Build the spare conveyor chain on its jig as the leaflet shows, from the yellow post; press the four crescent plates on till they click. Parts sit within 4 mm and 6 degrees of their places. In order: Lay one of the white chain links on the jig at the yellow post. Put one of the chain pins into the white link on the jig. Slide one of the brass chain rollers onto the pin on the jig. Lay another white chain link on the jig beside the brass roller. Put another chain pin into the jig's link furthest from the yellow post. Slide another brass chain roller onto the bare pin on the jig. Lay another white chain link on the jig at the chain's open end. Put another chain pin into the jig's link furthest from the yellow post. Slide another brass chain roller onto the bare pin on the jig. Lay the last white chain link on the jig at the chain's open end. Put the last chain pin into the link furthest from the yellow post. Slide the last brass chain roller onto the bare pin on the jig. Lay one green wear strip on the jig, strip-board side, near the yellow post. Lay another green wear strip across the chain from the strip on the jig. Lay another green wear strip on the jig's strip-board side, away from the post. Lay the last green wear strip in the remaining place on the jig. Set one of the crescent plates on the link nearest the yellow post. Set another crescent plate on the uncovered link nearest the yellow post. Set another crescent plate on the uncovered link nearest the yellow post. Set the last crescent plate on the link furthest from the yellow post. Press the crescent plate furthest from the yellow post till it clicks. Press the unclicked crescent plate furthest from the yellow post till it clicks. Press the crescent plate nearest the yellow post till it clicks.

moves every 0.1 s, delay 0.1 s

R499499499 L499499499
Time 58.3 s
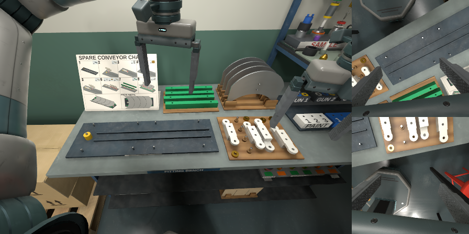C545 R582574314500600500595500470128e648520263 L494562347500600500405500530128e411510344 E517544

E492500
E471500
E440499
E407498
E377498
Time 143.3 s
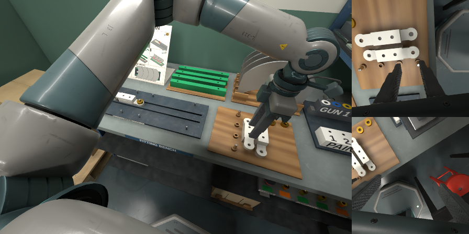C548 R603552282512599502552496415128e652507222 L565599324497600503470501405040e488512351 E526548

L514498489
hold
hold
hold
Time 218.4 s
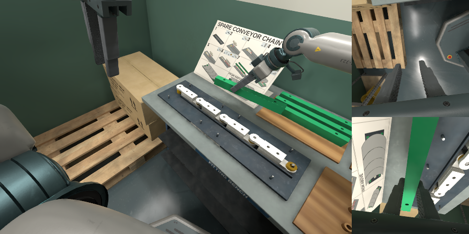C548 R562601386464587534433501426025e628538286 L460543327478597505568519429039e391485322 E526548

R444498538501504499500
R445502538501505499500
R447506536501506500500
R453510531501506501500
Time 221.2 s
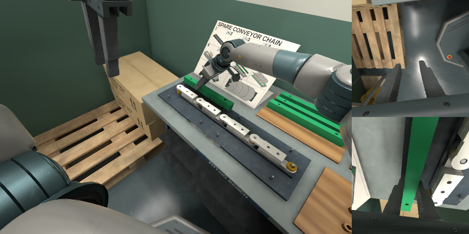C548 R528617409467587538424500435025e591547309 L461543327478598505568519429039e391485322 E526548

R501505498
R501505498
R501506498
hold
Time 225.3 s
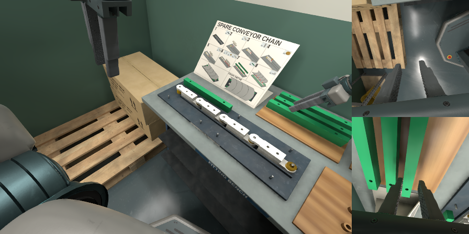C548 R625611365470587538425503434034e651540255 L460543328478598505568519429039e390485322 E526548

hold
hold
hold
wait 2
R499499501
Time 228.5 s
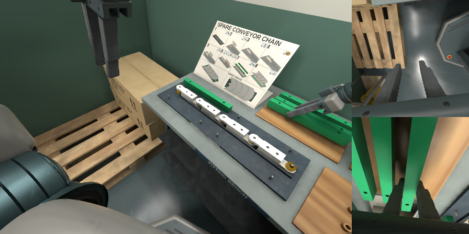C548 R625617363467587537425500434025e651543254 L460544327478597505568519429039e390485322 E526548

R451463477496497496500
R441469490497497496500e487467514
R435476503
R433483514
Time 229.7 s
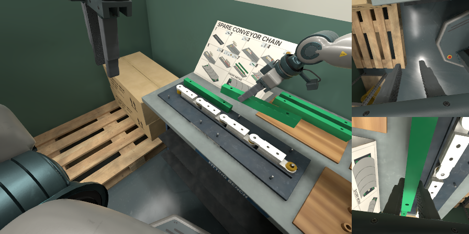C548 R565600369468589532427499432025e632522277 L460544327478597505568519429039e391485322 E526548

R431496517503502500500
R431497516e451490535
R430499516503501500500e448492534
R431501515e447495532
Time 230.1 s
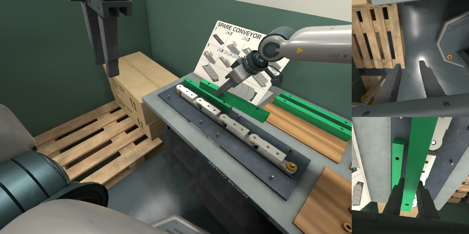C548 R542599375469588535425500433025e617519289 L460544327478598505568519429039e391485322 E526548

R432504515503501500500
R433508514
R438511513501501501500
R446513511
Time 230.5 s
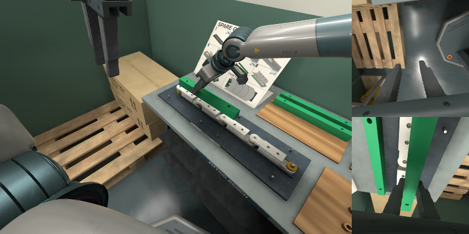C548 R518601381469587538425502434025e599517300 L461543327478598505568519429039e391485322 E526548

R457515508500501502500
R468519505
R480523503
R490522501
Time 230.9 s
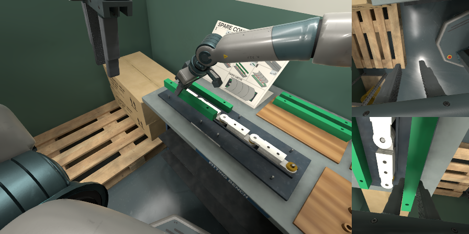C548 R502606385468587538424500435025e586522306 L461543327478598505568519429039e391485322 E526548

R497517499
R500509498
hold
hold
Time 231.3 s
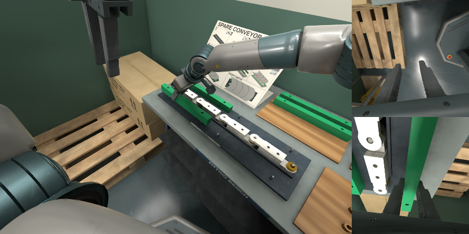C548 R499613385468587538424500435025e583526308 L461543327478598505568519429039e391485322 E526548

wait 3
R501498498
hold
hold
R502499498
R502500497501500501500
R502502496501500502500
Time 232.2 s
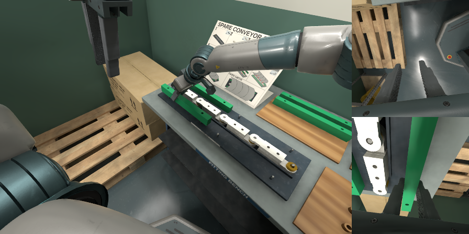C548 R500613385468587538424500435025e583526308 L461543327478598505568519429039e391485322 E526548

R502504496
R502505497e500504501
R501506498e497504502
R500506499
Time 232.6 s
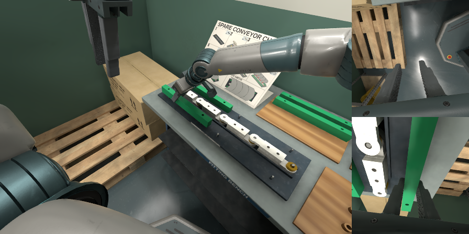C548 R500615384466586539424499435025e585527308 L461543327478598505568519429039e391485322 E526548

R500505499
R500505499
R501505498
R501506498
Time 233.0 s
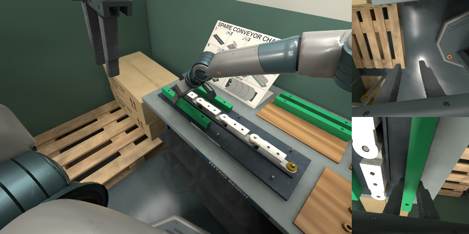C548 R500617385466586539424499435025e584527308 L461543327479598505568519429039e391485322 E526548

R501505498
R501505499
hold
hold
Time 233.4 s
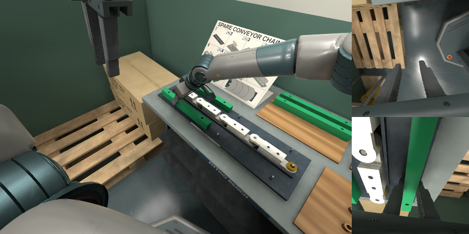C548 R500620384467586538424499435025e584529309 L461543327479598505568519429039e391485322 E526548

hold
R500500499502500501515
hold
hold
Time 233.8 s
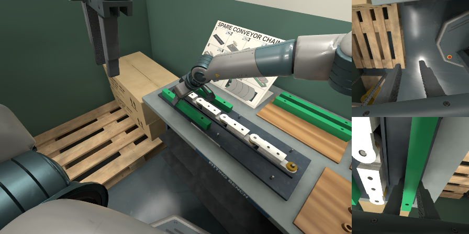C548 R500620385467587538424500435027e583529309 L461543327479598505568519429039e391485322 E526548

hold
hold
R500492499
R501484498
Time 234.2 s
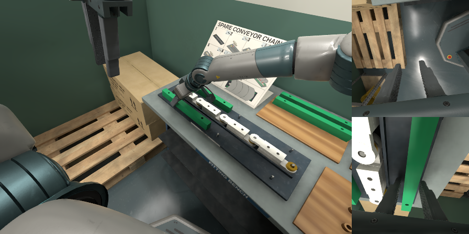C548 R500621385466586539424500435040e584529309 L461543327478598505568519429039e391485322 E526548

R505471498501500499500
R510460497501501497500
R528456494504502491500
R550457490507503485500e510447479
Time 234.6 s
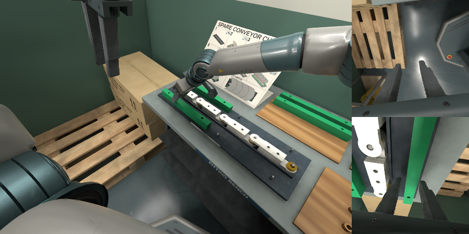C548 R501613384467586540424501435040e585524307 L461543327478598505568519429039e391485322 E526548

R571465487508502481500e518445473
R582471485507501480500e525453470
R588479484505498481500e533465469
R590487483503496482500e538476469
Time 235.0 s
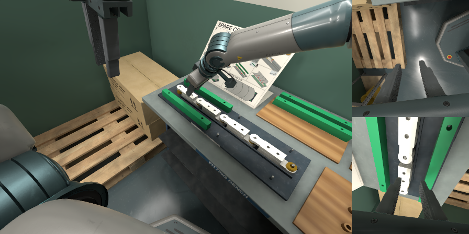C548 R521601381485586548424521438040e591507299 L461544327479598505568519429039e391485322 E526548

R590493483501494484500e543485469
R589498482499493486500e545493470
R588501482498493488500e547498469
R588502482497493489500e550506468
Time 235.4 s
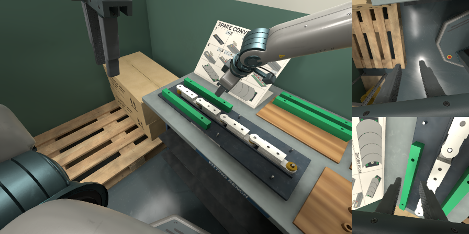C548 R551597376498587550434536435040e605499288 L461543327479598505568519429039e391485322 E526548

R588502483497493491500e556517466
R587501484496494493500e555521464
R588502487496496496500e551523464
R587504490495498500500e545525466
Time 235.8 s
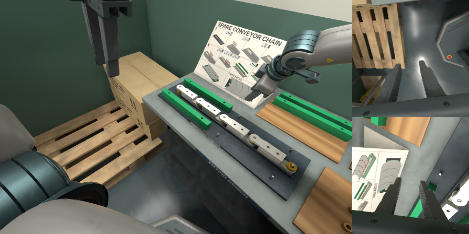C548 R580598371504588547444541428040e623503276 L461544328479598505568519429039e391485322 E526548

R586508494494502506500e542533470
R583513497494504511500e538541476
R578519501494507518500e534551482
R572523504494509524500
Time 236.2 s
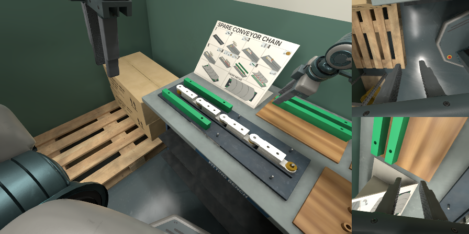C548 R609601369500591541442533426040e638513265 L461543328479598505568519429039e391485322 E526548

R559523505496509526500
R545521505499508525500
R531516503501506520500
R521511502501505516500
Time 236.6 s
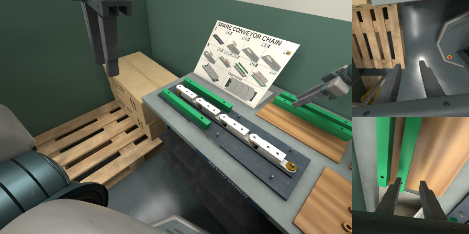C548 R630608370477590536429510431040e646531262 L460543328478598505568519429039e390485322 E526548

R513506502501503510500
R506502501501502505500
hold
hold
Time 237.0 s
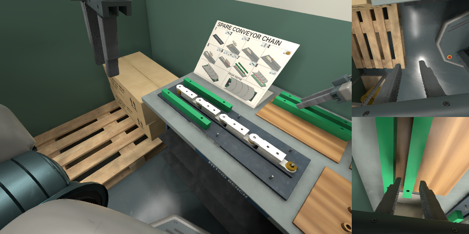C548 R636612371466586539425500434040e648540262 L460543327478598505568519429039e390485322 E526548

hold
hold
hold
R498500500
hold
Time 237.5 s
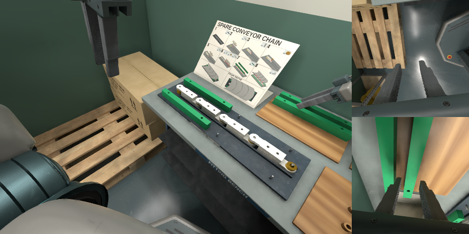C548 R636611371466585539425500434040e648540261 L460543327478598505568519429039e390485322 E526548

hold
hold
R500504499499500499500
R500510499
R500517499498500498500
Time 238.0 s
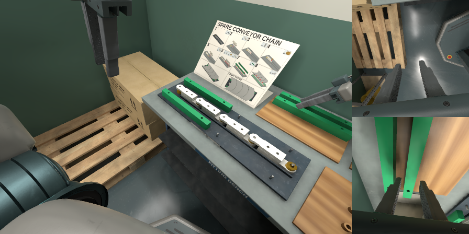C548 R636612372466586539425500434040e648540262 L460543327478598505568519429039e390485322 E526548

R500521499
R500520499
R500517498500501500500
R500510498
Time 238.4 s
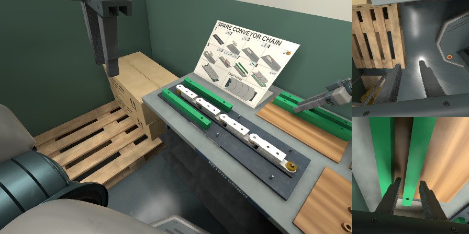C548 R636619371467587537425500434040e647543263 L460543327478598505568519429039e390485322 E526548

hold
R499500499
hold
hold
R499499499500500500460
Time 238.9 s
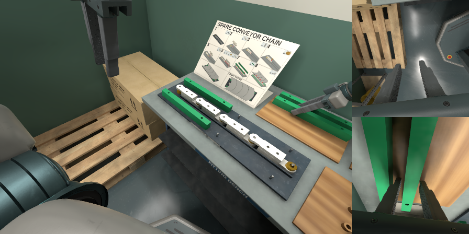C548 R636621371468587538424500435040e647545263 L460543327478598505568519429039e390485322 E526548

hold
hold
hold
R499495499
R498489498
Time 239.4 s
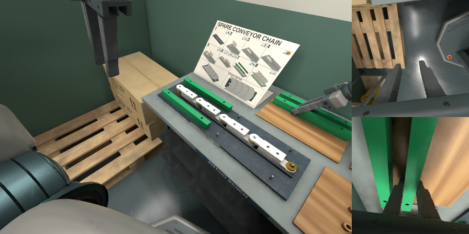C548 R636621371468587538424500435025e647545263 L460543327478598505568519429039e390485322 E526548

R494479493499499499500
R486469484498498497500e502472492
R476462474496498495500e504463484
R465461465495498494500e504457479
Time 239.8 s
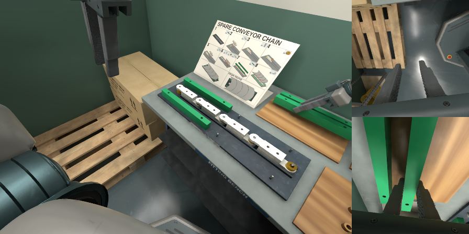C548 R634616369468587537425500434025e648541261 L460543327478597505568519429039e390485322 E526548

R455466461496499495500e504459476
R447475460498500496500
R441482465500500498500
R435486473502500500500
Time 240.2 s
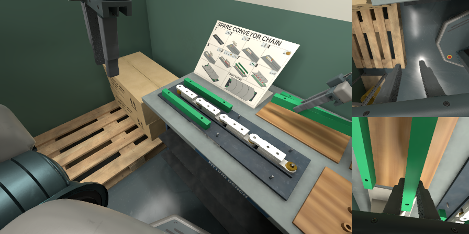C548 R621605358473590533425503434025e650526253 L460543327478597505568519429039e390485322 E526548

R431488483503500501500
R428491492504500503500e488481512
R430498497503500504500
R437506499502500505500
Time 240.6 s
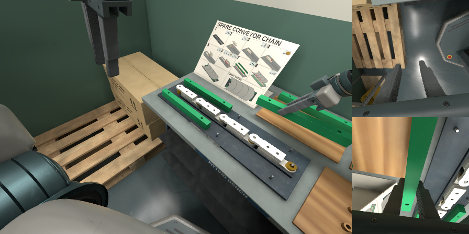C548 R599602351473589537425505434025e648518251 L461543328478597505568519429039e390485322 E526548

R450515499501500505500
R465523499500500505500
R479526498
R490524498
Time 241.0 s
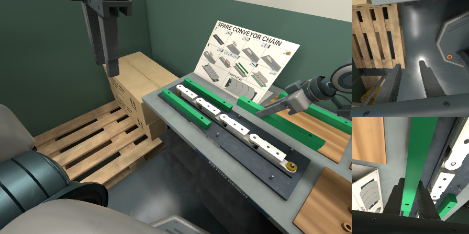C548 R581606351469587538424502435025e644517258 L461543328478598505568519429039e391485322 E526548

R496517498e497507509
R499509499
hold
hold
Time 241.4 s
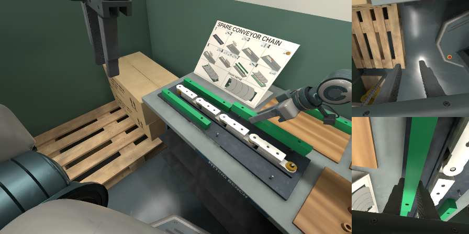C548 R578613351467586538424500435025e644520261 L460543328478598505568519429039e390485322 E526548

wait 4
R501498498
hold
hold
hold
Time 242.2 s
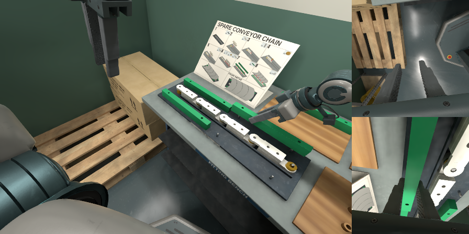C548 R578613351467586538424500435025e644520260 L461543328478598505568519429039e390485322 E526548

hold
R500500498
R500502498500501501500
R500504497
R500505498
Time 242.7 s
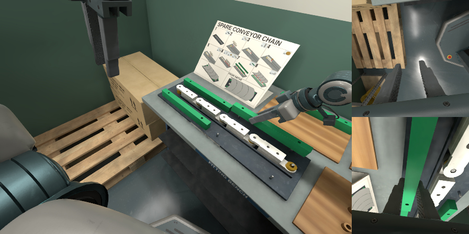C548 R578614351467586538424500435025e644520260 L461543328478598505568519429039e390485322 E526548

R500506498
R500506498
R499506498
R499506499
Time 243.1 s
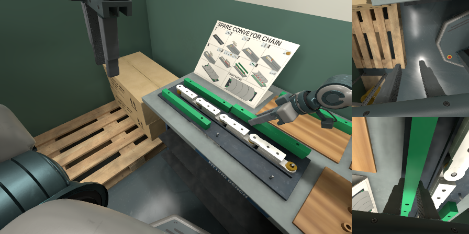C548 R578616351467586538424499435025e644522261 L461543328478598505568519429039e390485322 E526548

R499506499
R500505499
R500505499
R500505499
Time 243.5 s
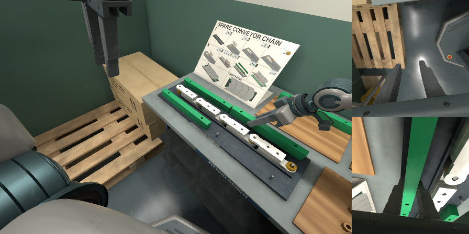C548 R578619351467586538424499435025e644523261 L461543328478598505568519429039e390485322 E526548

R500504499
R500502499
hold
hold
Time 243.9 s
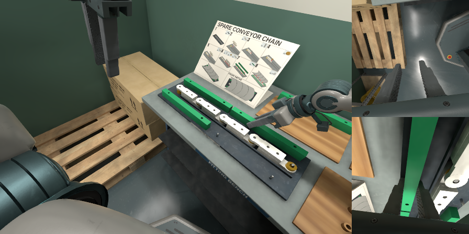C548 R578620351467587538424500435025e644524262 L461543328478598505568519429039e391485322 E526548

hold
R500500499501500501515
hold
hold
hold
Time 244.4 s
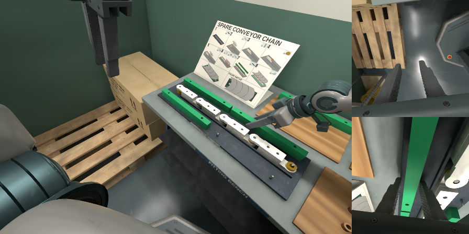C548 R578620351467586538424500435040e644524262 L461543328478598505568519429039e391485322 E526548

R499496499
R499490499
R500479500
R502466500e501486491
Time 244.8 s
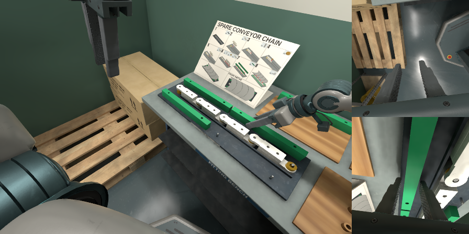C548 R578619351467586538424499435040e644524262 L461543328478598505568519429039e390485322 E526548

R512460504501500499500e502484488
R527460509501499498500
R542467516500500497500
R554475521499501496500
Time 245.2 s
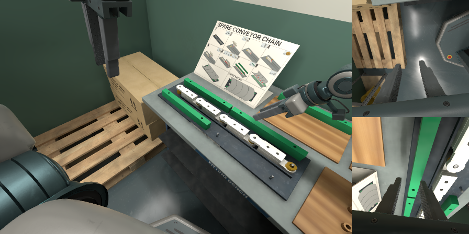C548 R584607353468586539424501435040e645519258 L461544328478598505568519429039e391485322 E526548

R560484524499502495500
R563492526499502495500
R564498526499502496500
R564501526498502497500e497516514
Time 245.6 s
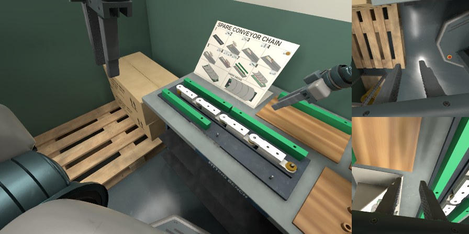C548 R603602361473588538423504436040e647521256 L461544328478598505568519429039e390485322 E526548

R563503526498501498500
R562503527499500500500
R560506527500498502500
R558511526502498504500
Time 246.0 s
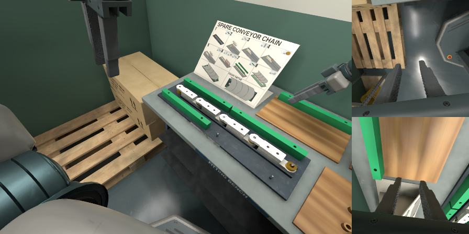C548 R625603370474589536423503436040e646528261 L461543328478598505568519429039e390485322 E526548

R552516523503498504500
R543519518503499504500
R533518513503499503500
R523515508502500502500
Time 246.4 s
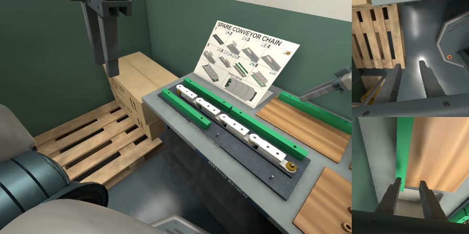C548 R642608378468587537425500434040e642539269 L460543327478598505568519429039e390485322 E526548

R514511504502500501500
hold
R502502500
hold
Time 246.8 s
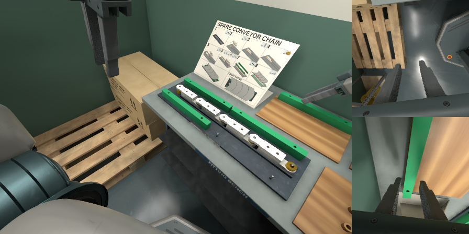C548 R647612380466586539425500434040e640546274 L460543327478598505568519429039e390485322 E526548

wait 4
R499498499
hold
hold
R499504498
R499510498499501499500
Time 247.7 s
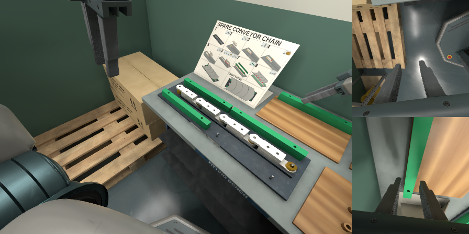C548 R647612380466586539425500434040e640546274 L460543327478598505568519429039e390485322 E526548

R499517498
R499521499
R499521499
R499517499
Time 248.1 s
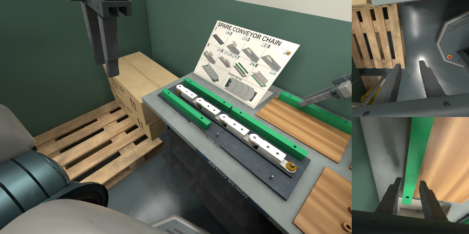C548 R647618380467586538424500435040e640548274 L460543327478598505568519429039e390485322 E526548

R500510499
hold
hold
hold
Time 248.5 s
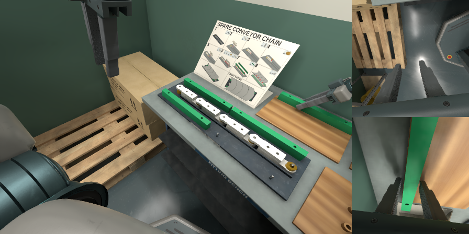C548 R647622380467586538424500435040e639551275 L460543327478598505568519429039e390485322 E526548

R499498498500500500460
hold
hold
hold
